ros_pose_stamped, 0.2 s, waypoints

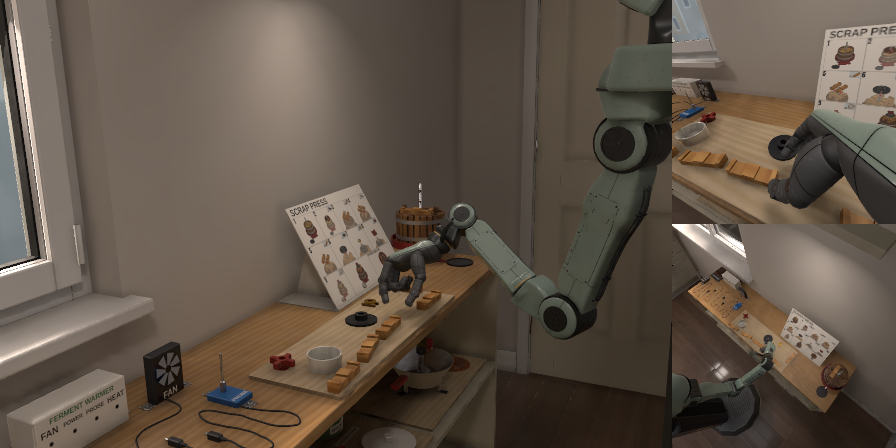R 547 188 870, -26 56 -79, 91 42 0, 23, tips 20 26 148, 20 86 150, 8 52 89, -13 48 79. Camera -533 1279 1408, 75 -63 -22, -65 -76 -4
pose: {position: {x: 0.5468, y: 0.1881, z: 0.8702}, orientation: {x: -0.511, y: -0.796, z: -0.174, w: 0.274}}
gripper: {position: 0.0233}
thumb: {thumb_x: 0.0196, thumb_y: 0.0264, thumb_z: 0.1483}
index: {index_x: 0.0195, index_y: 0.0856, index_z: 0.1499}
middle: {middle_x: 0.0083, middle_y: 0.0520, middle_z: 0.0889}
ring: {ring_x: -0.0135, ring_y: 0.0484, ring_z: 0.0795}

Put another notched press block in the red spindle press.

pose: {position: {x: 0.5409, y: 0.2003, z: 0.8621}, orientation: {x: -0.511, y: -0.796, z: -0.174, w: 0.274}}
gripper: {position: 0.0230}
thumb: {thumb_x: 0.0197, thumb_y: 0.0262, thumb_z: 0.1483}
index: {index_x: 0.0193, index_y: 0.0852, index_z: 0.1498}
middle: {middle_x: 0.0082, middle_y: 0.0526, middle_z: 0.0892}
ring: {ring_x: -0.0135, ring_y: 0.0484, ring_z: 0.0796}
